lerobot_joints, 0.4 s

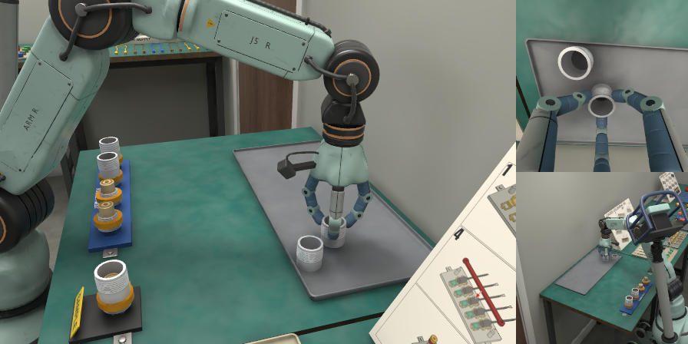R joints 20 15 81 6 71 -85, 511 -163 47, 0 1 -100, 44 90 1, 34, tips 0 -25 146, 22 12 146, -21 12 146. Torso joints 23. Base. Camera 237 -691 444, 23 86 -46, 97 -26 0
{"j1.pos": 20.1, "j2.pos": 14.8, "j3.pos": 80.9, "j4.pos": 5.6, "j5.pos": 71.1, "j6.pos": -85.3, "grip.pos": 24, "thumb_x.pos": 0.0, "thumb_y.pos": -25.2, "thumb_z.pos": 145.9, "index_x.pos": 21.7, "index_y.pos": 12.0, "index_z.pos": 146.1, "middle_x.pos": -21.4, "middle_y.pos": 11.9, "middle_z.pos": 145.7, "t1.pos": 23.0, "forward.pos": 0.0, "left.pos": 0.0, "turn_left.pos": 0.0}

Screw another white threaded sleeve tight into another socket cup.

{"j1.pos": 19.6, "j2.pos": 8.0, "j3.pos": 84.4, "j4.pos": 5.3, "j5.pos": 74.4, "j6.pos": -99.0, "grip.pos": 13, "thumb_x.pos": 0.0, "thumb_y.pos": -14.1, "thumb_z.pos": 141.6, "index_x.pos": 7.4, "index_y.pos": 4.1, "index_z.pos": 139.4, "middle_x.pos": -7.4, "middle_y.pos": 4.6, "middle_z.pos": 139.8, "t1.pos": 23.0, "forward.pos": -0.1, "left.pos": 0.1, "turn_left.pos": 0.0}
